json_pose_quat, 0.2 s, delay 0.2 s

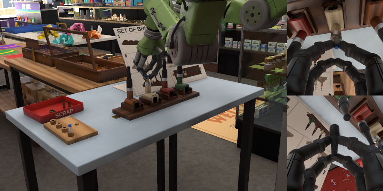R 542 -143 184, 25 24 -94, -70 71 0, 7, tips 19 -12 146, 18 11 146, -18 5 145, -18 -6 146. L 505 -3 124, 36 -7 -93, 21 98 0, 5, tips 18 12 147, 18 -9 148, -18 -7 146, -18 6 146. Base. Camera -317 713 401, 72 -61 -32, -66 -75 -3
{"right": {"position": [0.542, -0.143, 0.184], "rotation": [0.162, -0.375, 0.910, 0.066], "gripper": 0.007, "thumb": [0.019, -0.012, 0.146], "index": [0.018, 0.011, 0.146], "middle": [-0.018, 0.005, 0.145], "ring": [-0.018, -0.006, 0.146]}, "left": {"position": [0.505, -0.003, 0.124], "rotation": [0.184, 0.104, 0.977, -0.018], "gripper": 0.005, "thumb": [0.018, 0.012, 0.147], "index": [0.018, -0.009, 0.148], "middle": [-0.018, -0.007, 0.146], "ring": [-0.018, 0.006, 0.146]}, "base": [0.000, 0.000, 0.000]}

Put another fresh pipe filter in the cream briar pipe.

{"right": {"gripper": 0.000, "thumb": [0.019, 0.003, 0.138], "index": [0.019, -0.013, 0.134], "middle": [-0.018, -0.017, 0.133], "ring": [-0.018, 0.016, 0.134]}, "left": {"position": [0.504, -0.003, 0.118], "rotation": [0.184, 0.103, 0.977, -0.018], "gripper": 0.011, "thumb": [0.018, 0.016, 0.146], "index": [0.018, -0.012, 0.147], "middle": [-0.018, -0.010, 0.145], "ring": [-0.018, 0.010, 0.145]}}
